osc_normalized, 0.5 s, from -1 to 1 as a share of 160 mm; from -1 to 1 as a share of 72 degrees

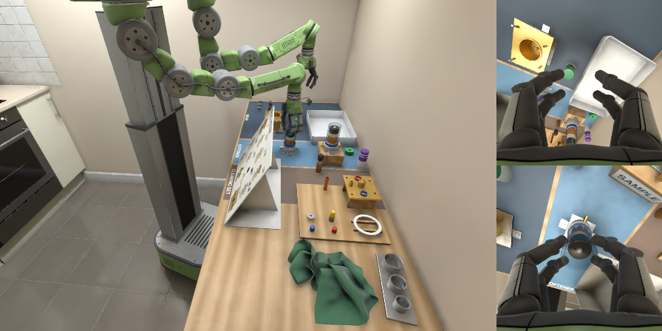R 475 216 114, 0 0 -100, 69 -72 0, 35, tips 19 -25 146, 18 26 146, -18 26 146, -18 -26 146. L 457 479 233, 0 0 -100, 73 68 0, 45, tips 18 31 146, 18 -30 146, -18 -31 147, -18 32 146. Base. Camera 741 -831 683, -34 73 -59, 91 41 -2

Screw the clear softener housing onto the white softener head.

[0.000, 0.000, -0.030, 0.000, 0.000, 0.000, 0.67, 0.000, 0.000, 0.000, 0.000, 0.000, 0.000, 0.000, 0.000, 0.000, 0.000, 0.000, 0.000, -0.002, -0.001, 0.002, 0.000, 0.000, 0.000, 0.28, 0.000, 0.000, 0.000, 0.000, 0.000, 0.000, 0.000, 0.000, 0.000, 0.000, 0.000, 0.000, 0.000, 0.000, 0.000]
